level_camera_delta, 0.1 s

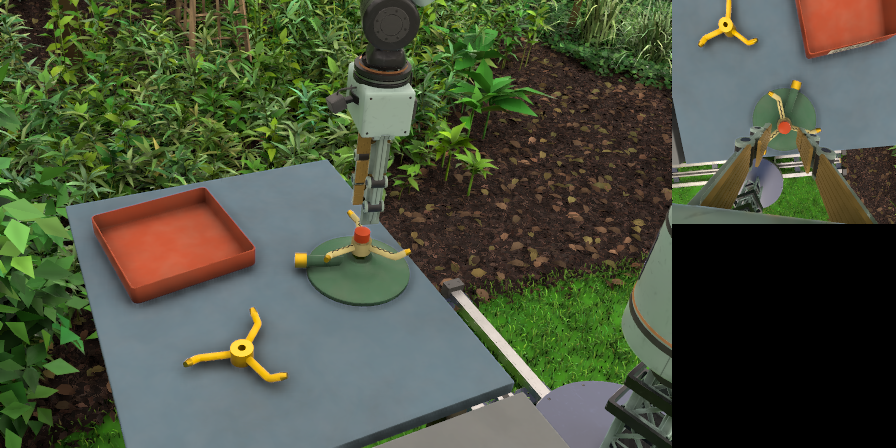R 102 672 985, 0 100 0, -21 0 98, 50. Base. Camera 833, 4 59 81, 100 -7 0

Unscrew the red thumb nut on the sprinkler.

R500508501 B500500500
